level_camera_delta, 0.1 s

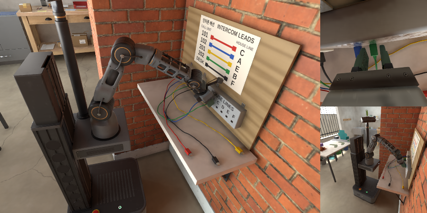R 281 565 823, 55 81 22, 37 0 -93, 32. Base. Camera 679, 3 59 80, 100 -5 0

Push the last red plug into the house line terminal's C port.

R482478491500500500500 B500500500
